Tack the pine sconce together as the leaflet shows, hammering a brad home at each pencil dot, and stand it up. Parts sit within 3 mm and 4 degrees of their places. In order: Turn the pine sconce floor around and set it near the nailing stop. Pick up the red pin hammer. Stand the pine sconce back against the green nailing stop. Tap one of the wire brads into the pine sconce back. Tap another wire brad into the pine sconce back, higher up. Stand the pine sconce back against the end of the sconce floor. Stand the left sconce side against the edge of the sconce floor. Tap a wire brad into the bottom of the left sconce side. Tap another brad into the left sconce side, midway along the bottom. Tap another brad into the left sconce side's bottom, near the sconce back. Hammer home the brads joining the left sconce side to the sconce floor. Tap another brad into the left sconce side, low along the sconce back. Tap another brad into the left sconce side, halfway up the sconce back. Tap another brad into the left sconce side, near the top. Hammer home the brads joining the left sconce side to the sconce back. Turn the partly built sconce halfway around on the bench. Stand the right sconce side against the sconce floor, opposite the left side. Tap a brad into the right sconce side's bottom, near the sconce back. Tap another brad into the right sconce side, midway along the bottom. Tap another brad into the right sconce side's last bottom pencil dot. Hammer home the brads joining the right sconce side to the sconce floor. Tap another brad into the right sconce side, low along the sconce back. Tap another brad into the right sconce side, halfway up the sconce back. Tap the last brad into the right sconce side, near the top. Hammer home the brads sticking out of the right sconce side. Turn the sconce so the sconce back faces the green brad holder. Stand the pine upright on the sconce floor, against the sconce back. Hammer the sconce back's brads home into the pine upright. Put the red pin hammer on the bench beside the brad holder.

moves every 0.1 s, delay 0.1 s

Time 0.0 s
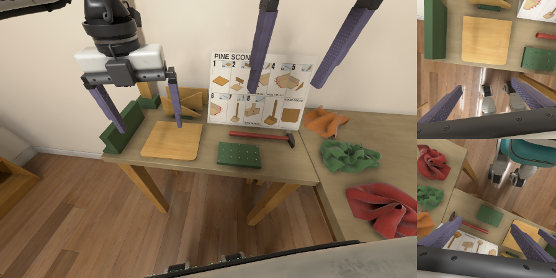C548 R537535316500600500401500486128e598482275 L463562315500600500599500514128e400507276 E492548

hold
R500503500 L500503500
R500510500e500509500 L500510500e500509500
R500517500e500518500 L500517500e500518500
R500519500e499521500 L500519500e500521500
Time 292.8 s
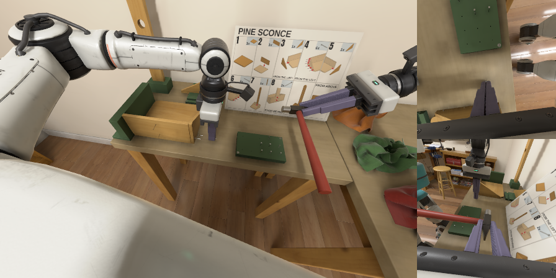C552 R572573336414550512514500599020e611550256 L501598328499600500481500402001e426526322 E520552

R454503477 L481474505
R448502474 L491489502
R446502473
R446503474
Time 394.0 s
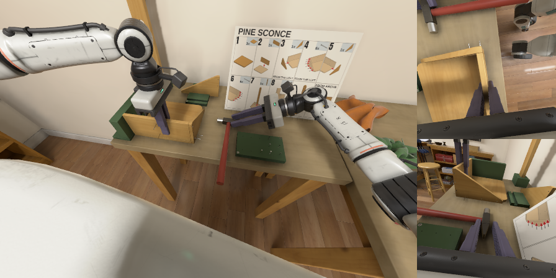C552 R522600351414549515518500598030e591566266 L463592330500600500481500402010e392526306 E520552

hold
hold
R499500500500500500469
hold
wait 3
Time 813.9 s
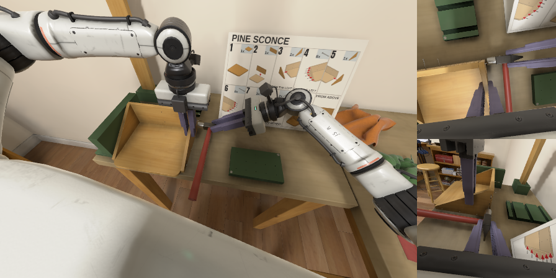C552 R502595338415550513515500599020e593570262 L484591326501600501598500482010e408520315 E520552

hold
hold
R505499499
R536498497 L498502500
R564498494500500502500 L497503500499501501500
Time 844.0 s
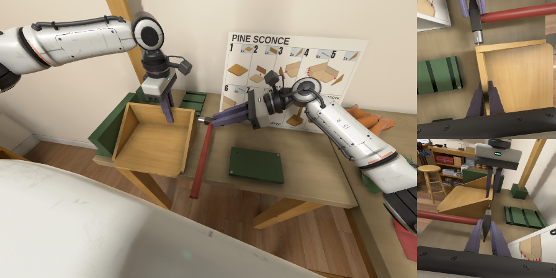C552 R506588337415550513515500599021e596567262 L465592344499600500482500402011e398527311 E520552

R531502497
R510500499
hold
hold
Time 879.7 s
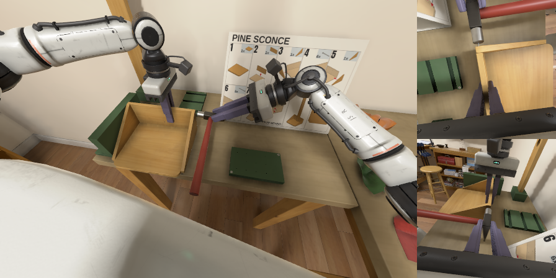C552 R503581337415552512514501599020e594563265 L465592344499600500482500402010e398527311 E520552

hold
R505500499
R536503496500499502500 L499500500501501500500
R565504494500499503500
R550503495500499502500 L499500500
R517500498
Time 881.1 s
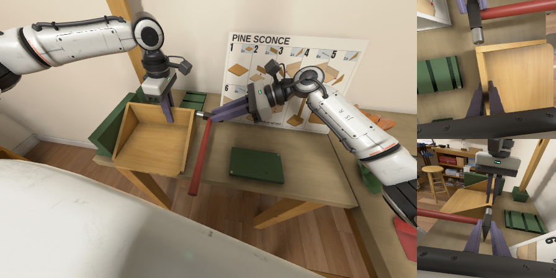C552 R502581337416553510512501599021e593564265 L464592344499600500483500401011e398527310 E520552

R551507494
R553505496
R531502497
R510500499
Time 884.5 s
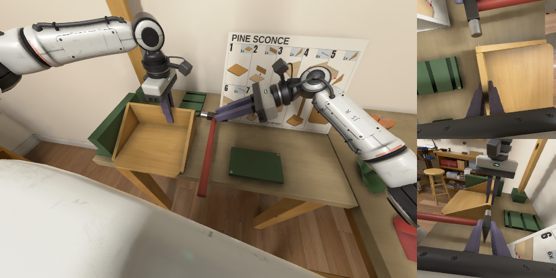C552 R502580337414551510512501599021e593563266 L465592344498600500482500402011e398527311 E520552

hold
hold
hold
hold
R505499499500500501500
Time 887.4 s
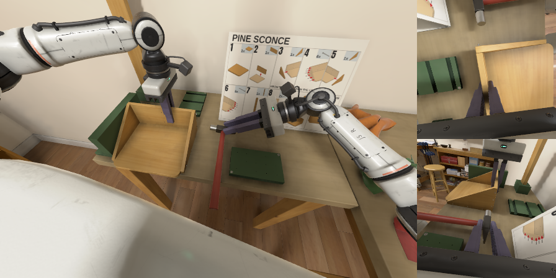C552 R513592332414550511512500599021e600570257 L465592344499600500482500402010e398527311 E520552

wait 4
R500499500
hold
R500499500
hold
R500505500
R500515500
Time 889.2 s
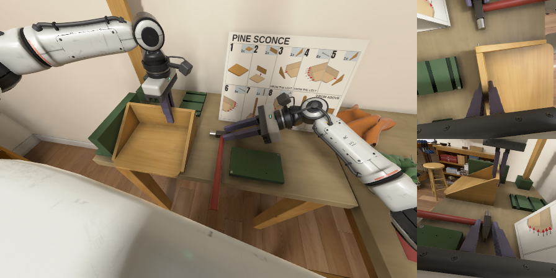C552 R514599332414549511513500599030e599573255 L465592344499600500482500402010e398527311 E520552

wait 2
R503498499
R506497499
R507501501
R506505503
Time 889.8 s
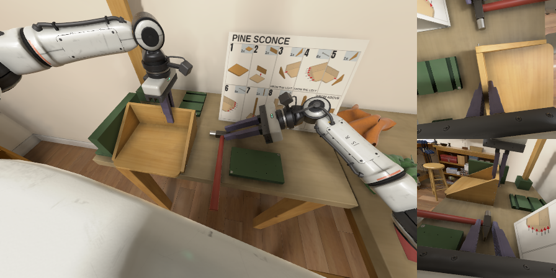C552 R515598332414549511513500599030e600572255 L465592344499600500482500402010e398527311 E520552

R502506503500501500500
R498504502500503500500
R495502502500504500500
R495501502500504500500
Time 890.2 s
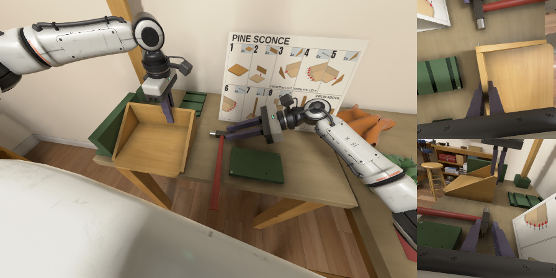C552 R516600334414549513514500599030e600573255 L465592344499600500482500402010e398527311 E520552

hold
R499500501
hold
R499499500500500500470
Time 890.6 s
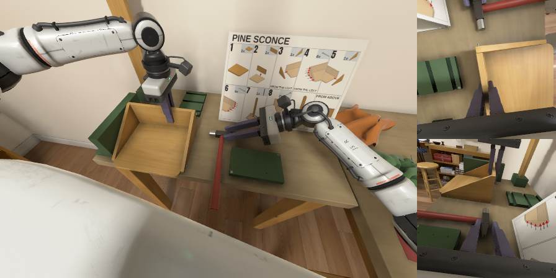C552 R515600334414549516518500598030e600574254 L465592344499600500482500402010e398527311 E520552

hold
R500500500
hold
hold
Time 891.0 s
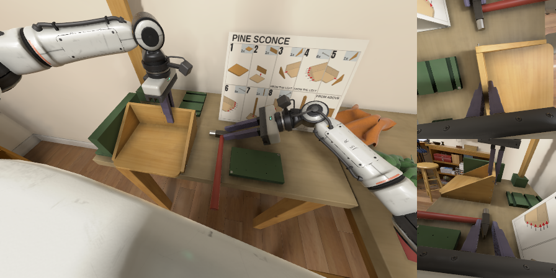C552 R514600334414549516518500598020e600574254 L465592344499600500482500402010e398527311 E520552

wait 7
R500501500
hold
hold
R499499500
R499496500
R500489500
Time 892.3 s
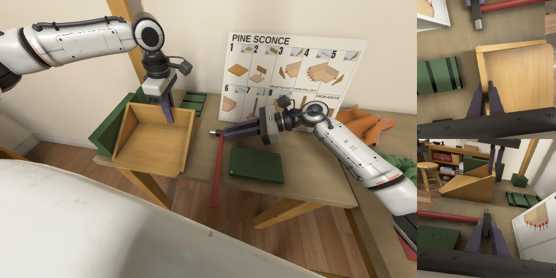C552 R514600334415549516518499598020e600574254 L465592344499600500482500402010e398527311 E520552

R500484500
R500489500
R500495500
hold
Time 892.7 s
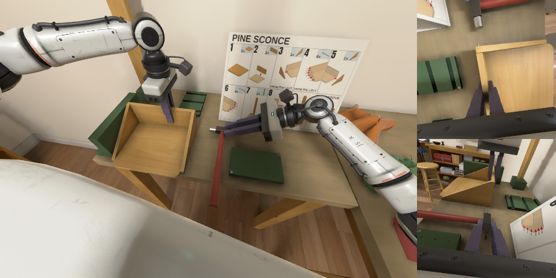C552 R514596334415550516518499598020e601572255 L465592344499600500482500402010e398527311 E520552

hold
hold
R500500499498500501500
R503493500498501501500
R508481501499503500500
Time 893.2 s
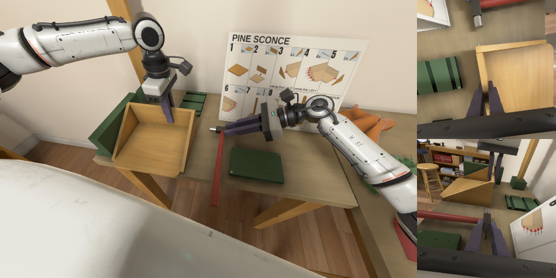C552 R515595334414549516518500598020e601572255 L465592344499600500482500402010e398527311 E520552

R514473502
R518471503
R515477503
R507490502
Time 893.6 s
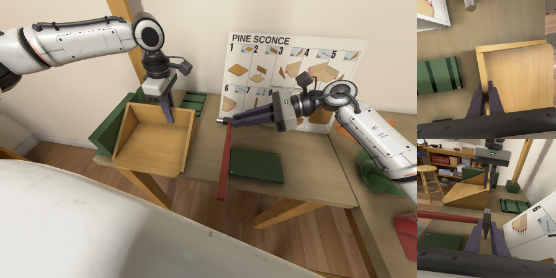C552 R521584335415550518520500598020e604567254 L465592344499600500482500402010e398527311 E520552

R472495503499501501500
R418492508
R427492505
R499498498
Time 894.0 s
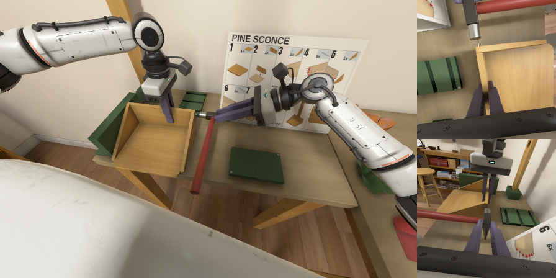C552 R502581337416551518521501598020e598566261 L465592344499600500482500402011e398527310 E520552

R540502495
R558507496
R544504496
R519502498
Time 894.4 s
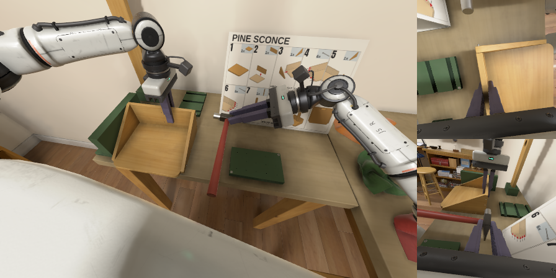C552 R519582336415549518521500598020e603566256 L465592344499600500482500402010e398527311 E520552

hold
R500500500
hold
R500499499
R491498500
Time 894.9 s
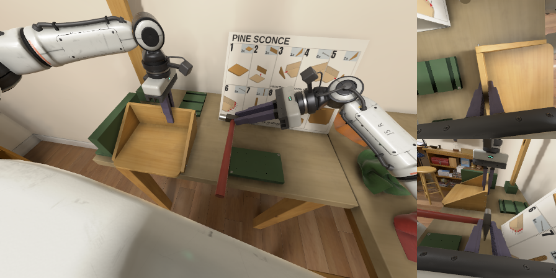C552 R522583336415549518521500598020e605566255 L465592344499600500482500402010e398527311 E520552

R445493505500498500500
R409488508500496500500
R458493503499497500500
R528500496
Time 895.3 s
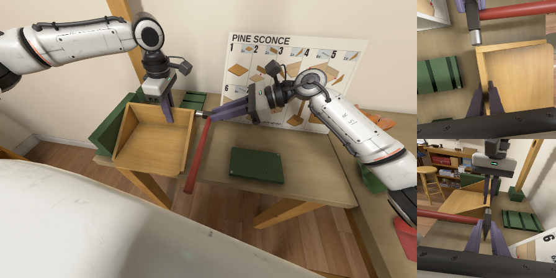C552 R502580338416552515517500598021e595565264 L464592344499600500483500402011e397527310 E520552

R552507495
R555505495
R532502497
hold
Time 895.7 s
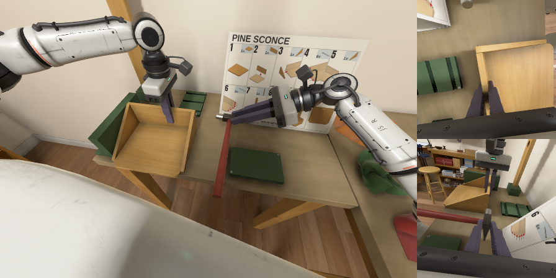C552 R521582336414549515517500598020e603565257 L465592344498600500482500402010e398527311 E520552

hold
R500499500
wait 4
R500499500
hold
R500499500
hold
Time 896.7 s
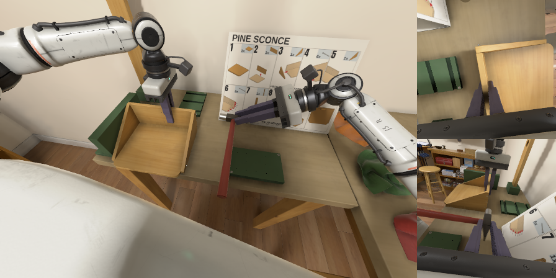C552 R522582336414550515517500598020e604565256 L465592344498600500482500402010e398527311 E520552

R471496502499498501500
R418490507499495501500
R427491506500495500500
R500499499
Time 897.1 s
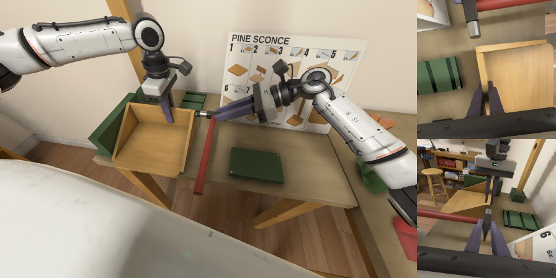C552 R502580337414550510512500599021e595564263 L465592344498600500482500402011e398527310 E520552

R541505494
R558507495
R544504496
R519502498
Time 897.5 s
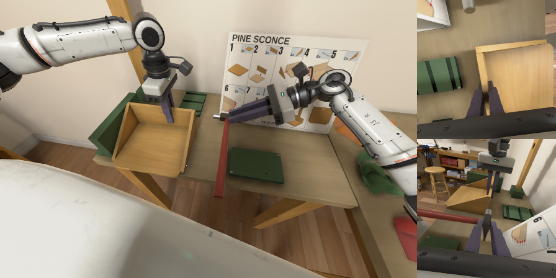C552 R519582336413549511512499599021e600564260 L465592344498600500482500402010e398527311 E520552

R504501499
hold
R500499500
R471496503499500500500
R419490507
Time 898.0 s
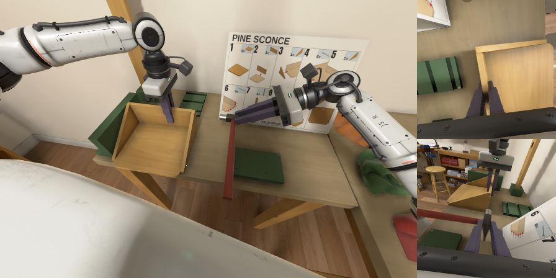C552 R522582336414549511512499599021e602564258 L465592344498600500482500402010e398527311 E520552

R427491505
R499498499
R496501498499499502500 L499500500500500501500
hold
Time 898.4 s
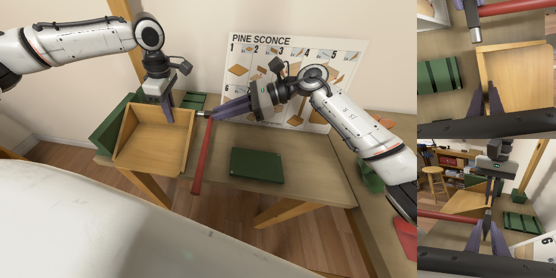C552 R503580337414550510512499599021e594564265 L465592344499600500482500402011e398527311 E520552

hold
hold
hold
R537503498499500500500 L499500500501501500500
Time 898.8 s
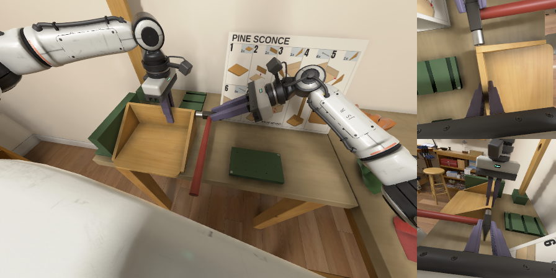C552 R502580337414550510511500599021e593564265 L465592344499600500482499402010e398527311 E520552

R568506495
R553504496
R517501498
L499500501
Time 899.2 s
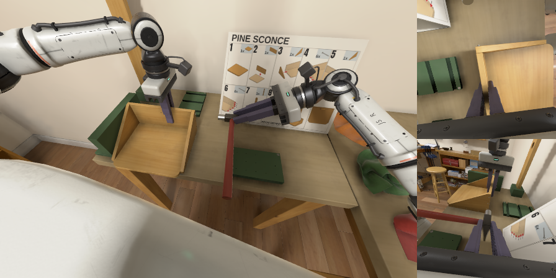C552 R521582336414549510511500599020e601564259 L465592344499600500482500402010e397527310 E520552

hold
R495499501
R453496505
R412493507499501500500
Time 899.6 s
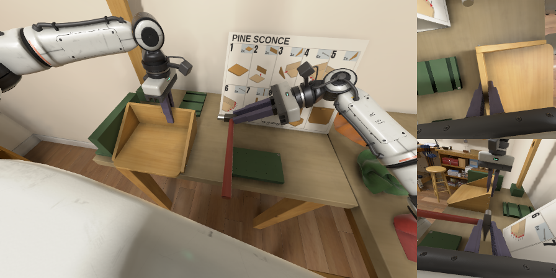C552 R518582337414550510512500599020e601564260 L465592344499600500482500402010e398527311 E520552

R452496502
R525501497
R550506495
R555505495
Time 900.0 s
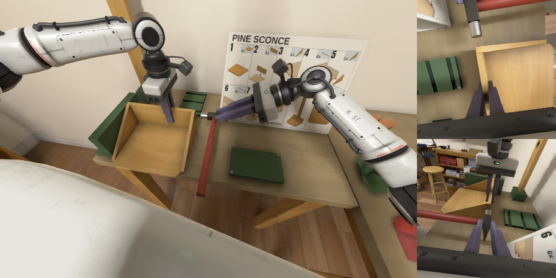C552 R509581337414550511512500599021e596564264 L465592344499600500482500402011e398527311 E520552

R534503496
R511500499
hold
hold
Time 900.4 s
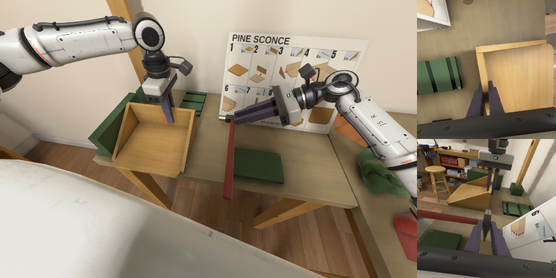C552 R521582336414550510512500599020e602564259 L465592344499600500482500402010e398527311 E520552

R448494505
R408489508
R454493502
R528499496500500501500
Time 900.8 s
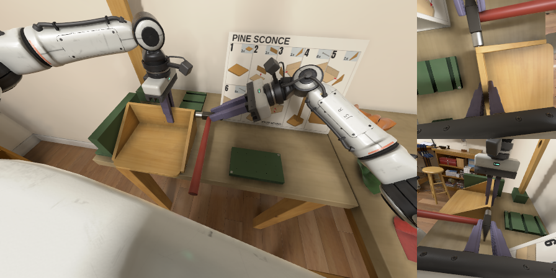C552 R502581338415552510512501599021e593563266 L465592344499600500483500402011e398527311 E520552

R551505495
R553504496
R531503497
R510500499
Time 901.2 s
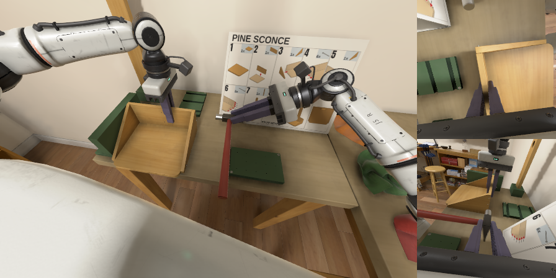C552 R520582336414550511512500599020e601564260 L465592344498600500482500402010e398527311 E520552

hold
hold
R478498501
R457496503
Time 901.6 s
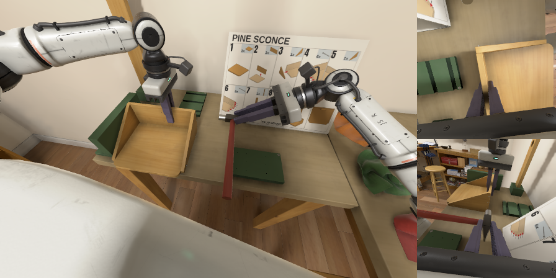C552 R520582336414550511512500599020e602564259 L465592344498600500482500402010e398527311 E520552

R455496503499500501500
R466497502
R476498502500500502500
R484498501
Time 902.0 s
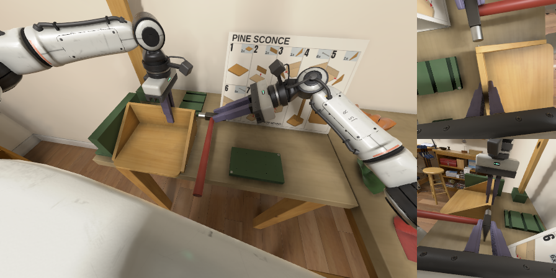C552 R503581337414550510512500599020e594564264 L465592344498600500482500402010e398527311 E520552

R487499500499500502500
R482498500500500504500
R477498500500500505500
R472497500500500505500 L500500499
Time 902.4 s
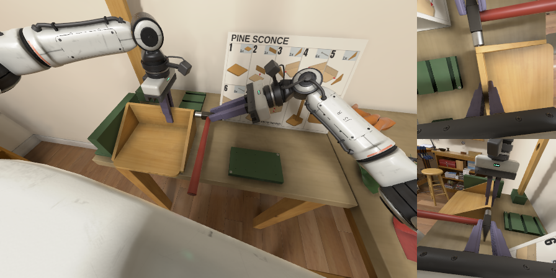C552 R501581338413548511513500599020e592565265 L464592344499600500483500402010e397527310 E520552

R471497499
L500500498
hold
hold
hold
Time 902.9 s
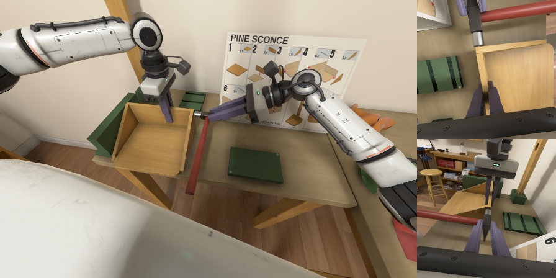C552 R500581338413548512514500599020e592565265 L463592344499600500483500401010e396527310 E520552

hold
hold
hold
R472496499 L500500498
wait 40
R475497499
R487498499500499501500
R502498498499499499500
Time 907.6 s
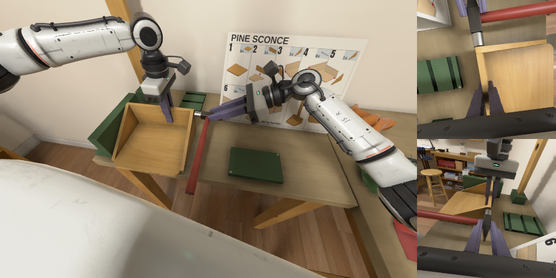C552 R500581338413548512513500599020e592565265 L464592344499600500483500401010e396527310 E520552

R521499497499499499500
R538501497499500499500
R531501497 L499500500
R511499498
